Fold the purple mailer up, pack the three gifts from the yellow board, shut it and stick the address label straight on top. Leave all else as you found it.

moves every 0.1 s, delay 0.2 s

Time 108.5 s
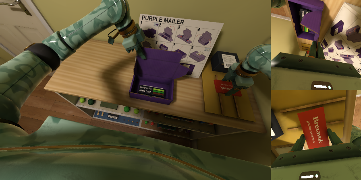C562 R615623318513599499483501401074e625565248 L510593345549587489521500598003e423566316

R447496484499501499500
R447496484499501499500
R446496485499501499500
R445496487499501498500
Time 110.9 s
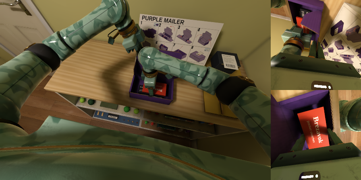C562 R524630323520598495478500402074e574572287 L510594345549587489521500598003e423566316

R500506499
hold
R500500500
R500500500500500500510
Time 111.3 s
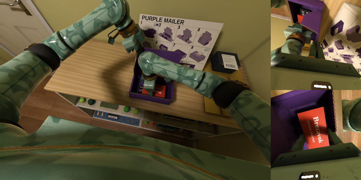C562 R524635322520598496478500402074e573575285 L510594345549587489521500598003e423566316

R500500500500500500508
hold
hold
R500496499
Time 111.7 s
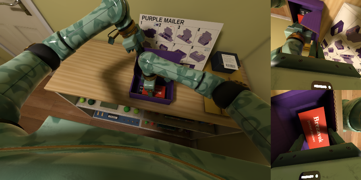C562 R524635323520598495478500402082e573575285 L511594345549587489521500598003e423566316

R501478498
R503462496500500501500
R514464494501500507500
R526475491503500514500e548501482
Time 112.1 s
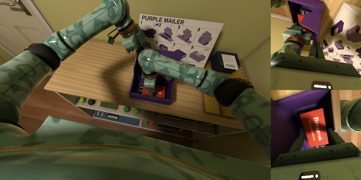C562 R524629322520598496478500402082e574573286 L511594345549587489521500598003e423566316

R535487489503500518500e556514467
R537495489503500518500
R538498489503500519500
R538497489504500519466
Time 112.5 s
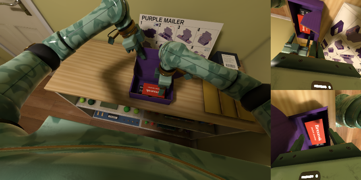C562 R535620319500600500479500402082e591572280 L510594345549587489522500598003e423566316

R539497489504500518500
R538497489504500518500
R538497492504500519500
R537496497504500519500
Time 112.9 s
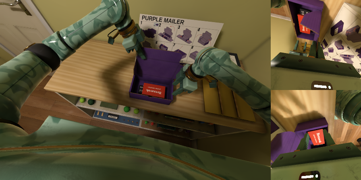C562 R551619314474596506479500402048e611577260 L510594345549587489521500598003e423566316

R533495510504500518500e512501472
R528494522504500518500
R522493529504500518500
R520493532504500519500
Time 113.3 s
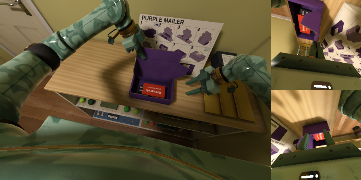C562 R565617316449585511479500402048e620576243 L510593345549587489521500598003e423566316

R518493533504500519500
R517494534504501518500
R509496535504501518500
R498499535504500517500
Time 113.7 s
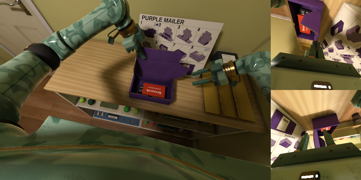C562 R574614329428567515479500402048e617578247 L510593345549587489521500598003e423566316

R479501529503500512500
R465502519
R471501500501500501500
R484500484
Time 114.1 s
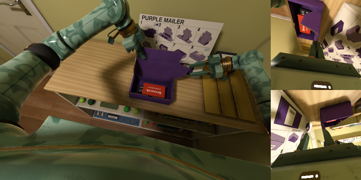C562 R571614342415550518479500402048e608580259 L510593345549587489522500598003e423566316

R490500477
R487500479
R482500483
R479500487
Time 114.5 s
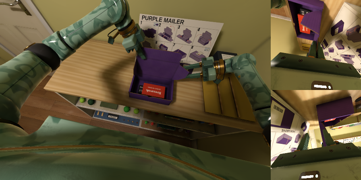C562 R563614336415550519478500402048e608584255 L510593345549587489522500597003e423566316

R478500492
R479499496
R480499501
R480499504
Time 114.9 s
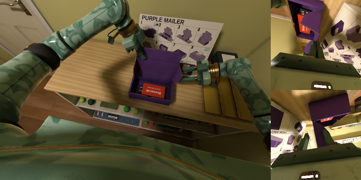C562 R555614332415550519479500402049e609587250 L510593345549587489522500598003e423566316

R482500507
R484500510
R488500514
R491499513
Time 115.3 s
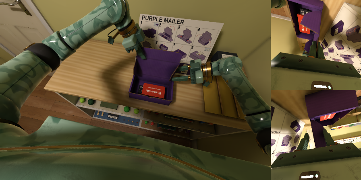C562 R548614334415550518479500402049e606588252 L510593345549587489522500598003e423566316

R495499504500497500500
R497499495500494500500
R499499494500495500500
hold
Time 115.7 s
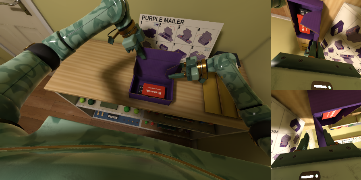C562 R545614337415550516482500402049e602588257 L510593345549587489522500598003e423566316

hold
R500500500500500500460
R500500500500500500460
R500499500500500500465
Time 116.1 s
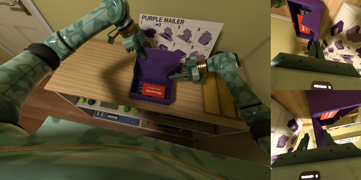C562 R544614336414550513485500401048e602588258 L510593345549587489522500598003e423566316

hold
R500499499
hold
hold
hold
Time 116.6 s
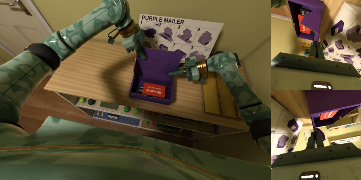C562 R544614336414550513485500401006e602588258 L511593345549586489522500598003e423566316

L499500500508499498500
L499500500516499497500
L499500499520500496500
L499500500520500496500
L499500501520500496500e489518486
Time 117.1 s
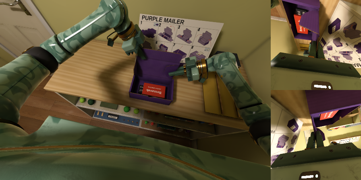C562 R544614336414550513485500401006e602588258 L511593345552586501521486597003e421568315

L499500501520499495500
L499500501521499495500
L499500501521499496500
L500500501521499496500
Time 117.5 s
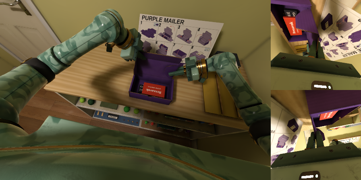C562 R544614336414550513485501401006e602588258 L510594345557579523520459589003e416575309

L499500501521499496500
L499500501521499496500
L499500501520499496500
L499500501520499496500
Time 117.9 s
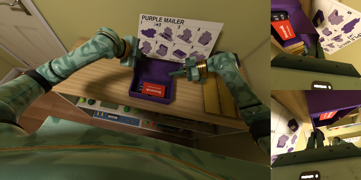C562 R544614336414550513485501401006e602588258 L511594345562565544517435574004e412581302

L499500501521499496500
L499500500521499496500
L499500500520499496500
L499500501520498496500
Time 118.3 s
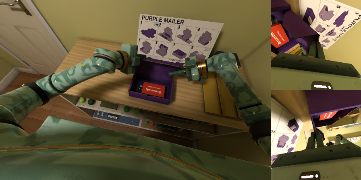C562 R544614337415550514485501401006e602588258 L511594345566546560512416553004e408588294

L499500502519498496526
L499500501513499497500
hold
L500500500501499500500
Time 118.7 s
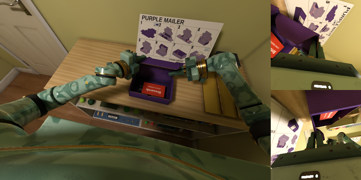C562 R544614336415550513485500401006e602588258 L511594345568526569506405529018e407594284

L500499498499499501500
L503495489493499502500
L507491478486500503500
L510486471482500504500
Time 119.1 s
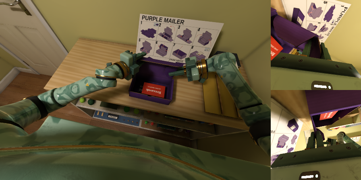C562 R544614336414550513485501401006e602588258 L510594345567525570506404529030e407595283

L512482472481500504532
L514470482481500504500
L515459494481501504500
L518457509481501505500
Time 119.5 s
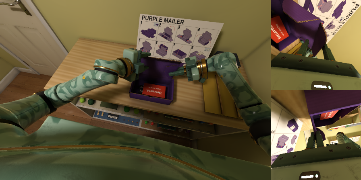C562 R544614336414550513486500401006e602588258 L515587334565546561511415552060e414595288

L521463521481501505500
L521483531481501504500
L517503533480500504500
L509519517481500504500
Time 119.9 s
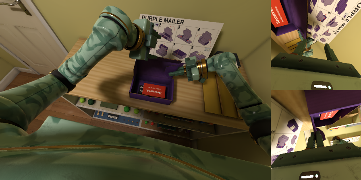C562 R544614336414550512486500401006e602588258 L522572339561564546516433572062e431585306

L501525497482500504500
L497526488482500504500
L497524489481500504500e501501499
L498525493481500504500
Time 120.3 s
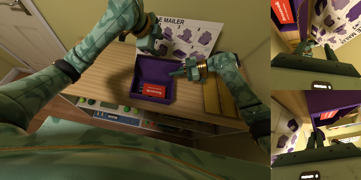C562 R544614336414550513486500401006e602588258 L525580344557578526520456588062e437578311

L499527495481500504500
L499527495482500504500
L499525494483500504478
L499519492488500503500
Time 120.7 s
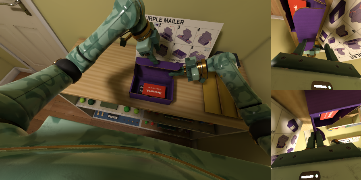C562 R544614336414550513486500401006e602588258 L525590341552585503521484596062e438578312

R499499499501500500500 L498513491494500502500
R498500497507500499500 L497510488497500501500
R498500495512500498500 L496509485499500501500
R498501492516501497500 L496510483
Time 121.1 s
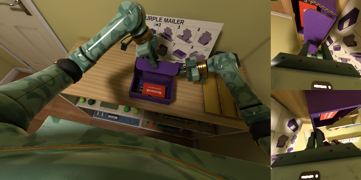C562 R544614336415550514486503401006e602588257 L524596338549586489522500598040e439578312

R498501492517501496500 L496511483501500500504e494513490
R498502492518500496500 L497513484
R498502492518499496500 L497514485501500500503
R498503492518499497500 L497515486
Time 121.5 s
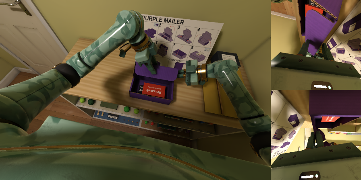C562 R544615334418550527486527405006e603592249 L522599331549586489522501598044e436581309

R498504491519500497500 L497515487
R498504492518500496500 L497515489505500499500
R498504493515499496540 L497514490510500499500
R498503496509499498540 L498511493510500499500
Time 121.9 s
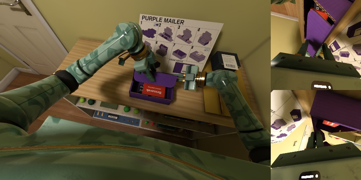C562 R543616330420546540487552415006e601597239 L521605325549586489522500598047e434586305

R499501498504500500540 L499507496507500499500
R500501500501500500512 L500505498505500499500
R502499499 L500505498505500499500
R516490491 L499505497505500499500
